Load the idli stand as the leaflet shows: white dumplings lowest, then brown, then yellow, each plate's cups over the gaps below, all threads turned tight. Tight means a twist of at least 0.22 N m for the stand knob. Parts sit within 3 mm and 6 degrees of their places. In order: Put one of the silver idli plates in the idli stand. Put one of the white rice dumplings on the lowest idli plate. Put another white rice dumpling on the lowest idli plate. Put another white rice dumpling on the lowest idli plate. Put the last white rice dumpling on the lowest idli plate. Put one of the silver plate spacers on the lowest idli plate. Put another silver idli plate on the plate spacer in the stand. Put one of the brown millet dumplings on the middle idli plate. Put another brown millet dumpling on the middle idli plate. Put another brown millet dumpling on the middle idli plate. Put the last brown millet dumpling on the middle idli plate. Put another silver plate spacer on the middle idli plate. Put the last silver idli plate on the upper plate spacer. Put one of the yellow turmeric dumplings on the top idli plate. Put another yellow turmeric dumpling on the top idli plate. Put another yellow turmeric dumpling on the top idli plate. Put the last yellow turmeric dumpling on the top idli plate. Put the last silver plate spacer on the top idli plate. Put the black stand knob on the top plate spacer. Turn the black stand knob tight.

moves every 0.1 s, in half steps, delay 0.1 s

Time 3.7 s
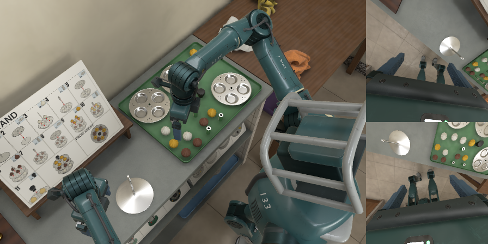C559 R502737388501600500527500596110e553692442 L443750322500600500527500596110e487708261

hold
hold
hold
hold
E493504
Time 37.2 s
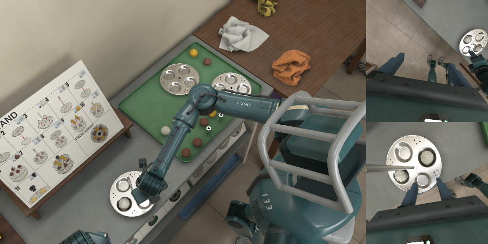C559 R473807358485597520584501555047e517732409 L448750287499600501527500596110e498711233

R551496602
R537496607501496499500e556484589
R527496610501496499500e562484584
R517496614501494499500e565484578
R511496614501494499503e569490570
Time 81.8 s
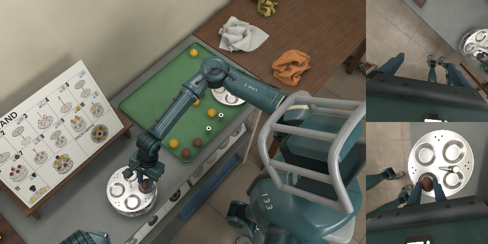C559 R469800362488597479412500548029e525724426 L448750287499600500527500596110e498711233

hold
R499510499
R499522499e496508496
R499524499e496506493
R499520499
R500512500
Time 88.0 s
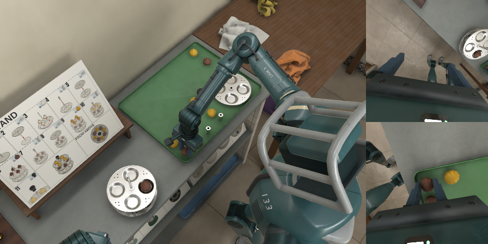C559 R503816403494600493425500566031e554726454 L448750287499600500527500596110e498711233

R431430484501508499509e463464474
R415442480500510500500e448470463
R404456477500510500497
R401464476500510500509
R402470475500512500500
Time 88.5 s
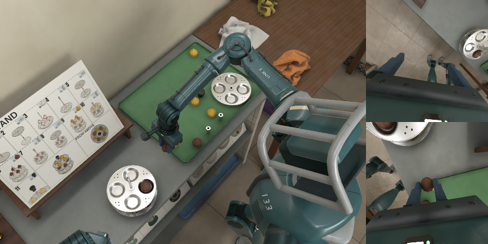C559 R483801398494600494430500571030e544719446 L448750287499600501527500596110e498711233

R402470472499512501500
R404472465499512501500
R406474458500512500500e436504420
R411478446501512501500e438502410
R419482433501512501500e444510405
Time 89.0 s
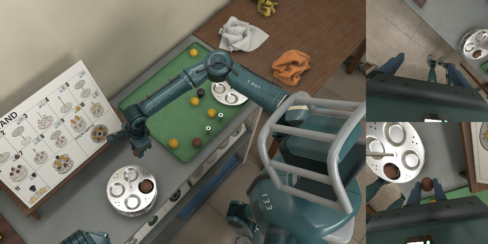C559 R459793388494600494438501578030e528720429 L448750287499600500527500596110e498712233

R433488423500512503500e453512405
R449496414500512503500
R462508410501512501500
R472522415500510500500
R482534433500506500500
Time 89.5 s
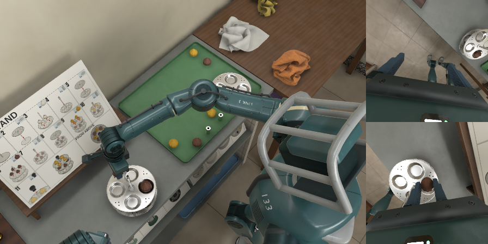C559 R445793367493600495446500584030e516724404 L448750287499600500527500596110e498712233

R491542454
R497536476
R499518490
R500504497499502501500
hold
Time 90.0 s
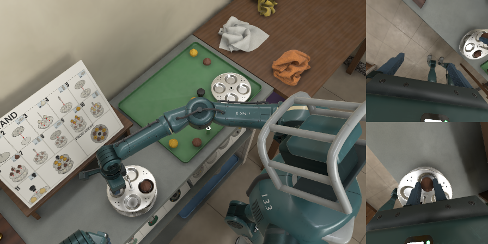C559 R443800358493600495448500585030e514731393 L448750287499600500527500596110e498712233

hold
hold
R503510503
R504522504
R504526504
R501520501
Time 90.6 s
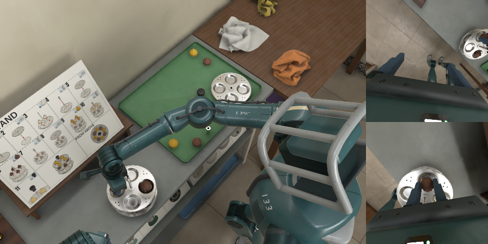C559 R444802358492600495448500586030e514732394 L448750287499600501527500596110e498712233

R500512500
hold
hold
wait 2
R499500499501500499514
hold
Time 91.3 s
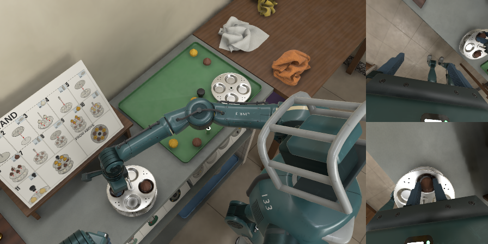C559 R444805359492600495448500586030e514734394 L448750287499600501527500596110e498712233

R501500499500500500500
R500500500
hold
hold
hold
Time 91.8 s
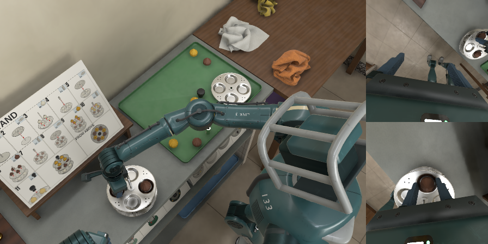C559 R443805359492600495448500586044e514734393 L448750287499600501527500596110e498712233

hold
R500470506e500474508
R495442515500502500500e502458511
R476426533501506501500
R458436543499508501500
R460448563499510501500
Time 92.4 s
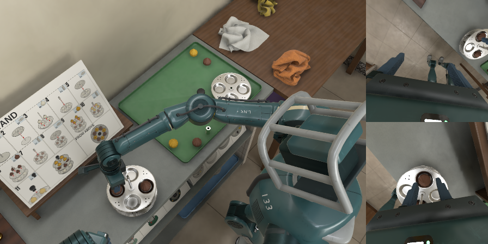C559 R441795362492600495450500587044e514728394 L448750287499600501527500596110e498711233

R477464588499514501500
R503480602500516503500
R527494602498516504500
R546502596498514504500e543466634
R556506595500514503500e552468620
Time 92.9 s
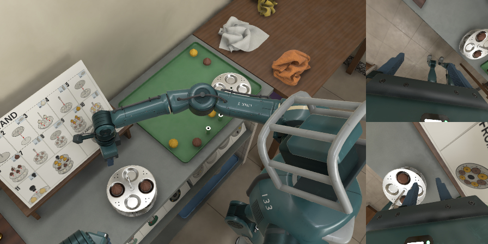C559 R437787381490599495459500591044e516725405 L448750286499600501527500596110e498712233

R563510597499514501500e558474609
R566512594499514501500
R566512594499512501503
R569514594499512501500
R567512593500512503500e571494573
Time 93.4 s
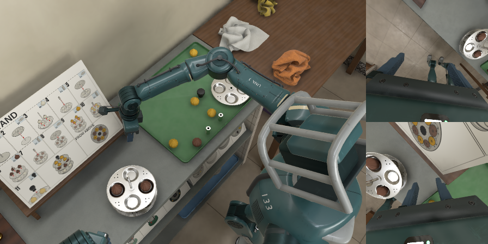C559 R454790408486599496472500596047e531719434 L448750287499600501527500596110e498712233

R567512593500514503500e574492565
R567512593499514501500
R569514594499514501500
R567514596501512501500
R566514594501512501500
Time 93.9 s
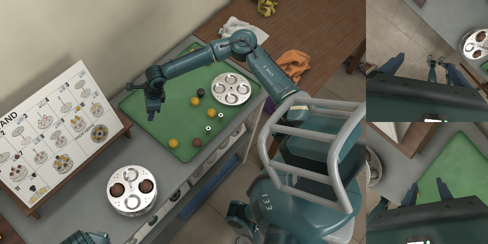C559 R471793433483599497484500599047e551719451 L448750287499600501527500596110e498712233

R567512593500512500500e576508534
R569514594499514501500e578510530
R567512593500514503500e575510524
R569514594500512503500e571514519
R566512594501512501500
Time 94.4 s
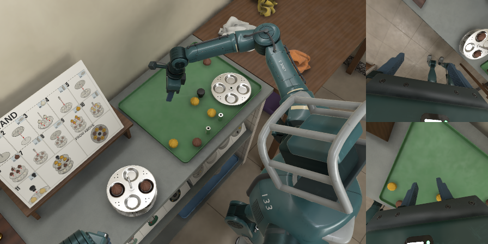C559 R486796455481598498494500600047e571722460 L448750287499600501527500596110e498712233

R567512596501514501500
R569514594501514501500
R569514594500512503500
R567514596500512503503
R569514594501514501500
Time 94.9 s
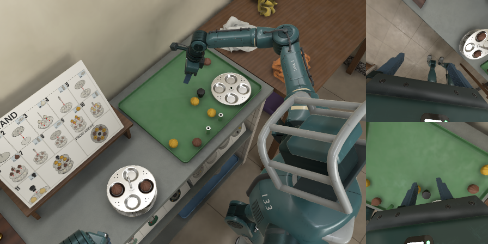C559 R505799482479598501507500600047e588727463 L448750287499600501527500596110e498712233

R569512594501514501500
R567512593500512503500e520506498
R565516593500512503500e510502499
R558522588503512503500e497504500
R544530573503512500500
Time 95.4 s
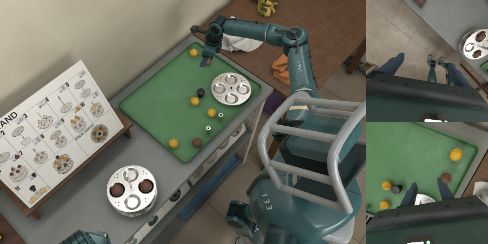C559 R522803506477597503518501598050e595729463 L448750287499600501527500596110e498711233

R523540552503508500500
R506534530
R499520514
hold
hold
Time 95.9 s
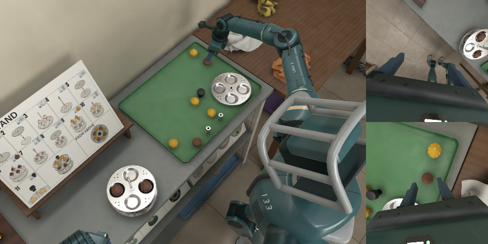C559 R528811518476597506523500597050e589731463 L448750287499600500527500596110e498712233

hold
R497522500500500500497
R493544501500500500496
R490550501
R491540502500500500497
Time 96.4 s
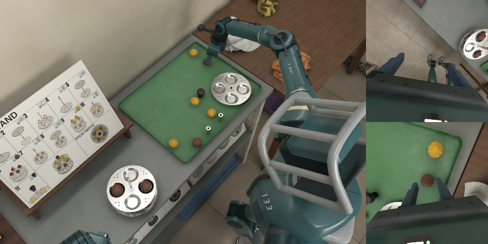C559 R527816518476597506523500597046e587733463 L448750287499600501527500596110e498712233

R496524501
hold
hold
R500498500500502500497
hold
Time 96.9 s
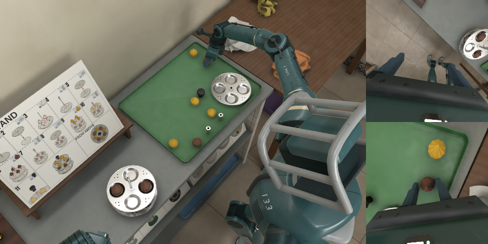C559 R526821519476597506523500597040e583736463 L448750287499600501527500596110e498712233

R500500500500500500497
hold
R500500500500500500497
hold
hold
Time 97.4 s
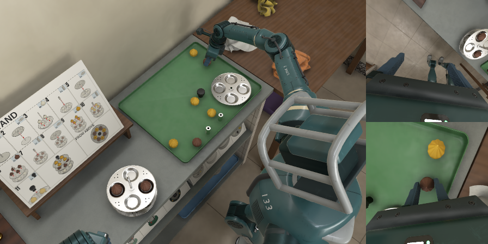C559 R526821519476597506524500597035e583736463 L448750287499600501527500596110e498712233

hold
R499472496500500500497
R495444486500500500496
R487430458
R475436431
R468454411
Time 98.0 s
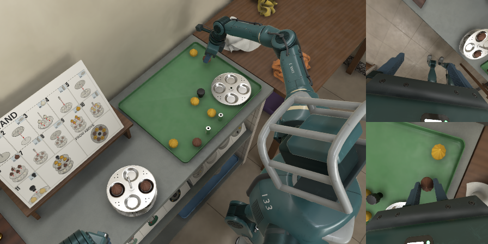C559 R525811515476597506524500597032e590732463 L448750287499600500527500596110e498712233

R464472400499502501500
R462484395e520490498 Le501500499
R462488395497502500497
R460488393499502499496
R462490395499502499509
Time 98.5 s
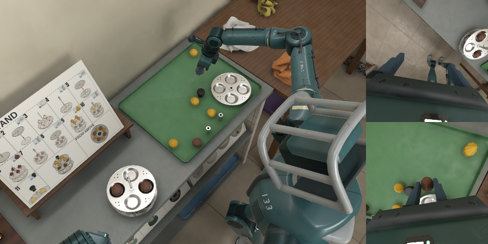C559 R516803489476597507525500597031e598729463 L448750287499600501527500596110e498712233

R460490393499500501497
R460490393499500501509
R462490395
R462488395499502499497e450480499
R463490393499502499509
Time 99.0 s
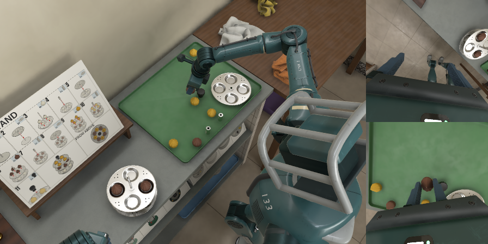C559 R507801465476597507526500597030e592727463 L448750287499600500527500596110e498711233

R460488393
R463490393
R462488392499502501500
R463488393e420478480
R460488393e415476474
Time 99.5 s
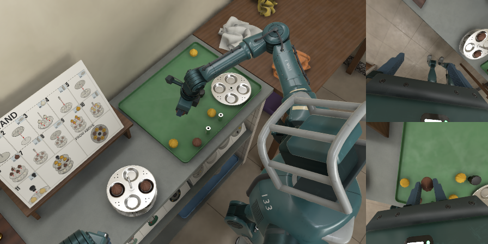C559 R498798437477597507527500596030e575722461 L448750287499600500527500596110e498712233

R462488395e410480466
R462490395500502500500e410486460
R462490395e412484453
R462490395e414486446
R459488394497502500500e417488440
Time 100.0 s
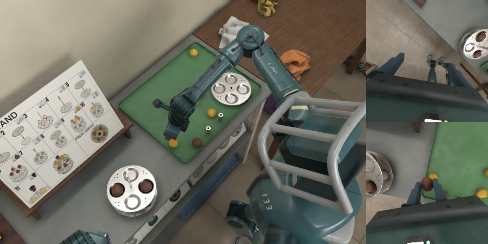C559 R488795407477597508529499596030e552717452 L448750287499600500527500596110e498712233

R459490397e421496436
R457492396e422494425
R456494397
R453494397
R452494398500502500500
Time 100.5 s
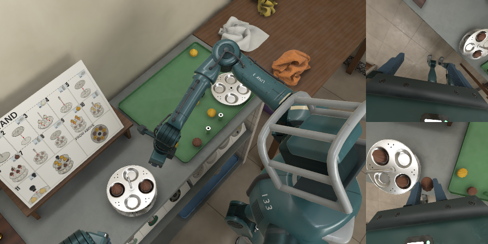C559 R477793380477597507530500595030e532715433 L448750287499600500527500596110e498712233

R449496401
R447500402e450510402
R447508411500502503500
R449518422
R460532453
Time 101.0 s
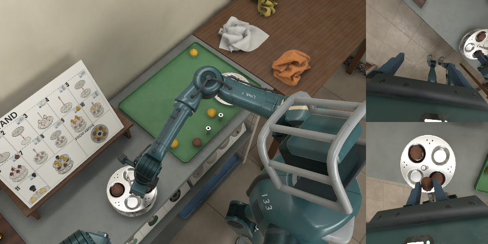C559 R464793354477597508532499595030e518718409 L448750286499600500527500596110e498711233

R474542483
R486530502
hold
hold
R501500501
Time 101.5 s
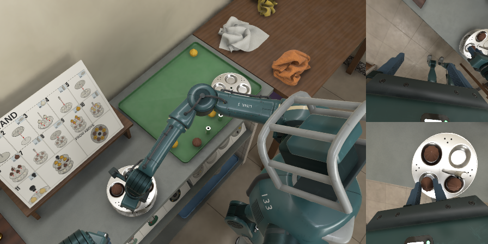C559 R458800348476597508532500595030e515725401 L448750287499600500527500596110e498712233

R500502503
R501512504
R500522506
R500524506
R498520504
R500512500
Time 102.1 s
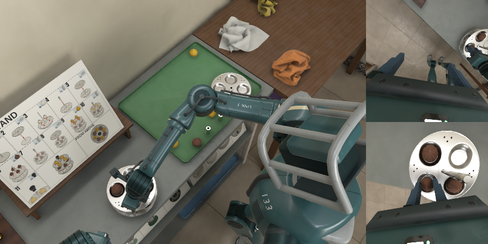C559 R458803349476597508532500595030e515727401 L448750287499600501527500596110e498712233

hold
hold
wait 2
R501500499500500500514
hold
hold
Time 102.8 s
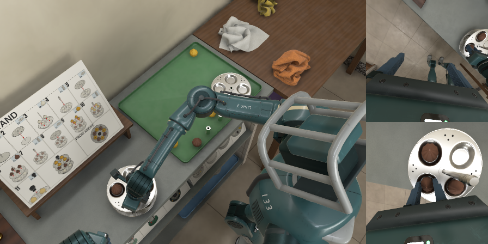C559 R458805349476597508532500595034e515728401 L448750287499600501527500596110e498712233

hold
hold
hold
R519482497e504480510
R540466496499500499500e506464519
R565458512499498499500
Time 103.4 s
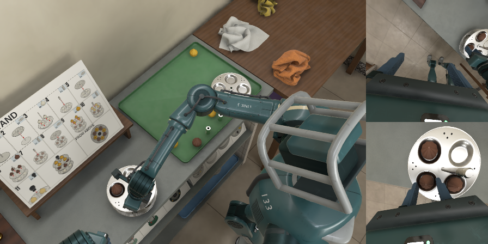C559 R461802348476597508532500595044e515726401 L448750287499600501527500596110e498711233

R579466534499498496500
R579480558499496496500
R576498572499496493503
R569508580499496493500e545488586
R566512583499496493500e551490583
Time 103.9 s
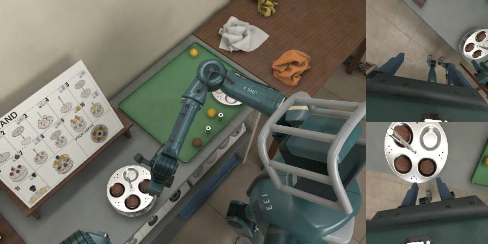C559 R480797361480598506529500596047e522718419 L448750287499600501527500596110e498712233

R566514586497494494500e558494582
R566514583499494493500
R565512584500496494500
R566514583500496494500
R566514583499496493500
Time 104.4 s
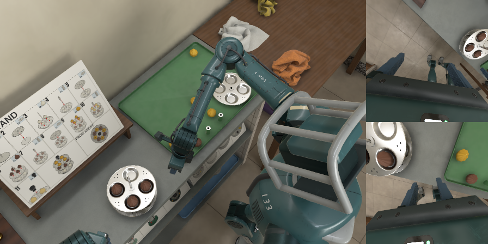C559 R496800383484599504525500597047e537717440 L448750287499600501527500596110e498712233

R565514584499494493503e586504563
R565514584500494494500e593504556
R564514583500496494500e595510549
R560520578500496494500e601530546
R549524572499496496500e589536533
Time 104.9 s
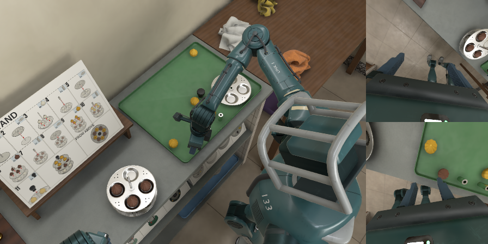C559 R513804404489599502520500598050e560720456 L448750287499600501527500596110e498712233

R530536554499498496500
R511538536
R502528517
R500510506501500499500
hold
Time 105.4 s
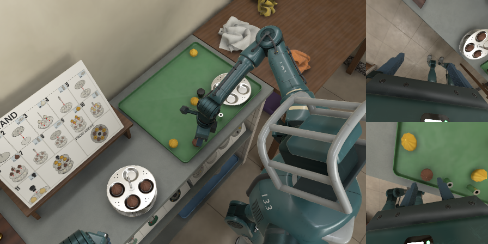C559 R518811414491600501519501598050e573726461 L448750287499600501527500596110e498712233

hold
R490520504500500500497
R480542505500500500496
R480550505
R489540502500500500497
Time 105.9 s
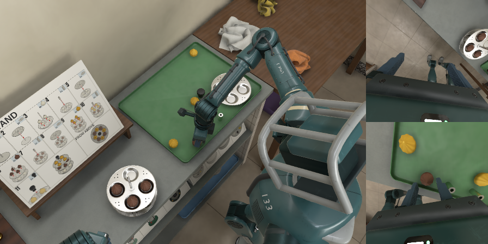C559 R516817415492600502519500598046e570727460 L448750287499600500527500596110e498712233

R496522501
R499508501
hold
R500500500500500500497
R500500500500500500496
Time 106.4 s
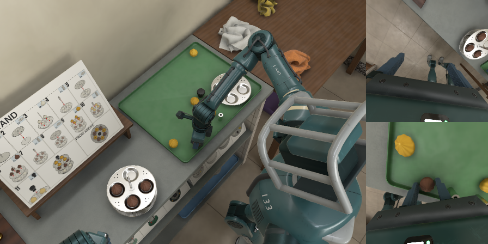C559 R515821415491600502519500598043e567729460 L448750287499600501527500596110e498712233

hold
R500500500500500500497
hold
R500500500500500500497
hold
hold
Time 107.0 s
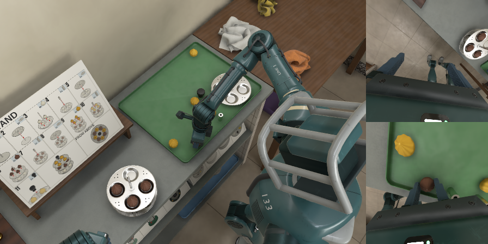C559 R515821415492600502519500598035e567729460 L448750287499600501527500596110e498712233

hold
R500500500500500500497
R500500500500500500496
R500500500500500500509
R500500500500500500497
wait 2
R500500500500500500496
R500500500500500500509
R500500500500500500497
R500500500500500500496
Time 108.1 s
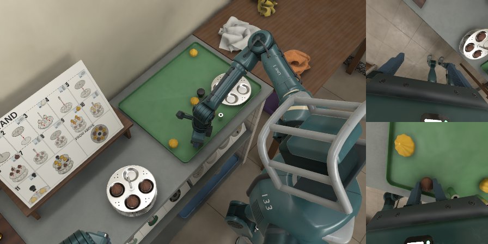C559 R515821415492600502519500598029e567729460 L448750287499600501527500596110e498712233

R500500500500500500509
R499486499500498500497
R496460496
R481438488501490501496
R460428477500480500509
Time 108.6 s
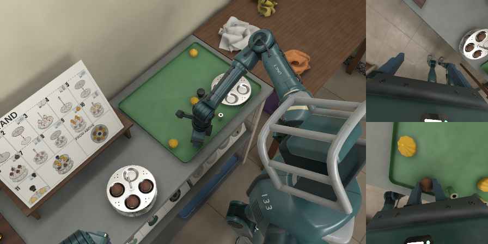C559 R514817415491600501518500598029e568728460 L448750287499600500527500596110e498712233

R441436464500470500509
R430454458500466500500
R426470454500464500500
R427480455500464500500
R426482454500464500500
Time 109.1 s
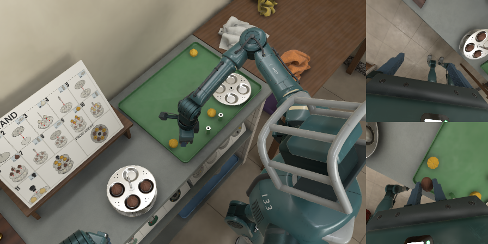C559 R500803406491600499493500600028e556723455 L448750287499600500527500596110e498712233

R426484456500464500500
R424482455500464503500
R426482456500464503500e440496452
R427482455501464501500e443496449
R426482456500464500500e446498446
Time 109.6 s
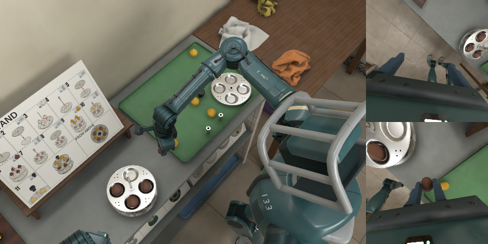C559 R481799394492600496461500592028e540722443 L448750287499600500527500596110e498712233

R427484455500464500500
R427484455501464501500
R429490454501464501500
R432500451500466500500
R444514453499470501500
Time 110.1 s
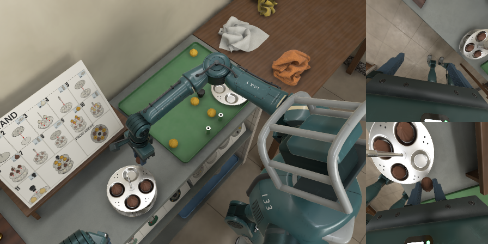C559 R462795382494600494434500575028e526724427 L448750287499600500527500596110e498711233

R465530459500480503500
R484528474
R495516488501498501500
hold
hold
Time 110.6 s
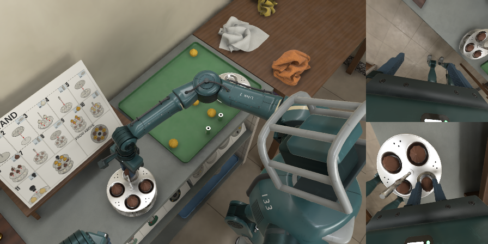C559 R454800373494600493423500564028e520729416 L448750287499600500527500596110e498712233

hold
R503512497
R504522496
R504526496
R501520499e497502497
hold
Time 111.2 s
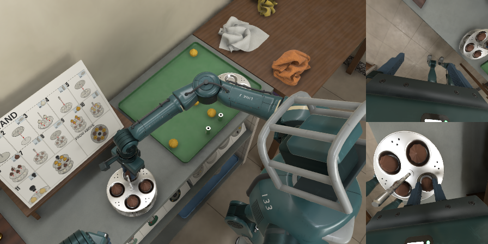C559 R455804373494600493423500564028e520731416 L448750287499600501527500596110e498712233

hold
hold
hold
R500500500500500500516
hold
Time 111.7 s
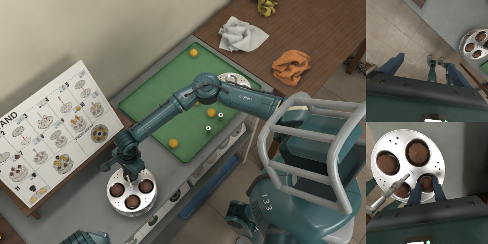C559 R455805373494600493423500564028e520731415 L448750287499600501527500596110e498712233

hold
hold
hold
hold
R515484516
R531466534499498501500
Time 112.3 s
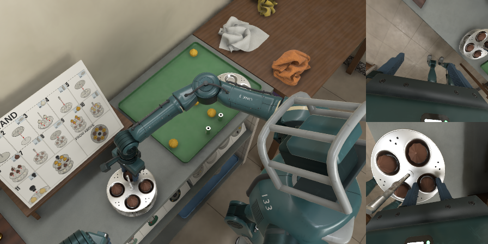C559 R455805373494600493423500564044e520731415 L448750287499600501527500596110e498712233

R550458552496494504500
R565466560491488505497
R574480565488484508500
R579492566487480509500e587498597
R581504567484478509500e597502590
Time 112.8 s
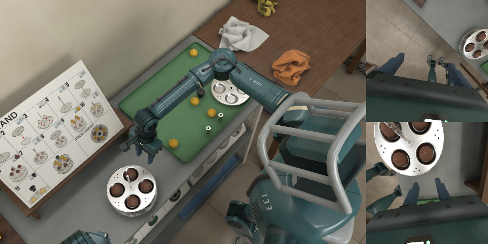C559 R470797387490598486418499557041e532726436 L448750287499600501527500596110e498712233

R582510564481476509500
R583514562481476509500
R583512562483476508497
R582512561483478508496
R583512562483476508500
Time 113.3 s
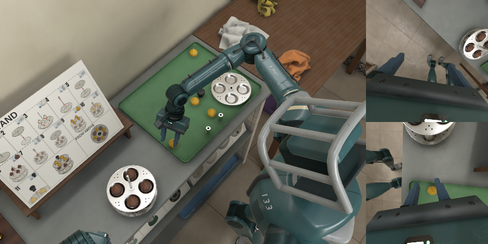C559 R491799404487594468408500538037e559729456 L448750287499600501527500596110e498712233

R583512562481476506500
R584510564480476505500
R585510561480476505500
R585512561480476505500
R581518557481478503500
